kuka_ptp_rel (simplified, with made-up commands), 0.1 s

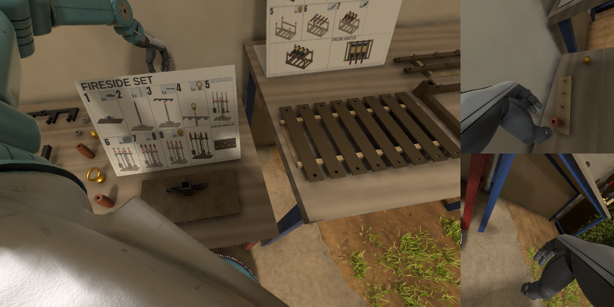R joints -59 34 9 101 27 8 8, 100 -419 520, 0 0 -100, 100 -1 0, 50, tips 15 14 125, 21 80 125, 4 79 125. L joints 117 65 -133 56 119 -42 -12, 573 594 764, -19 -3 -98, -97 -13 19, 41, tips 15 -19 124, 22 -75 125, 4 -75 125. Torso joints 167. Base. Head 33 59. Camera 190 37 1202, 44 28 -85, 54 -84 0

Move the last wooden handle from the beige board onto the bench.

R: PTP_REL {A1 0.15, A2 0.01, A3 -0.12, A4 -0.17, A5 -0.01, A6 0.00, A7 -0.01}
R: GRIP(50.3)
L: PTP_REL {A1 -5.31, A2 -0.57, A3 4.73, A4 -1.94, A5 -0.55, A6 0.73, A7 -0.88}
L: GRIP(41.0)
SET_torso({t1 0.9})
